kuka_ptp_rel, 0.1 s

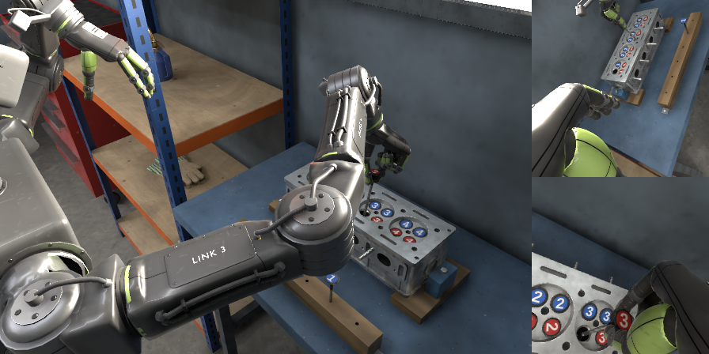R joints 99 25 -87 64 70 -87 51, 637 -190 195, -18 -4 -98, 95 -26 -16, 0, tips 16 34 124, 17 52 125, 7 45 64, -10 42 58, -22 41 52. L joints 103 57 -39 124 113 -104 38, 294 189 372, -1 -1 -100, -77 63 0, 96, tips 15 12 123, 21 -106 124, 4 -106 125, -13 -107 122, -28 -104 102. Torso joints 348. Base. Camera 75 -607 718, 46 66 -60, 79 -61 -6

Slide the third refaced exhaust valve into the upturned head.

R: PTP_REL {A1 -0.14, A2 0.08, A3 -0.02, A4 0.15, A5 -0.08, A6 0.09, A7 0.10}
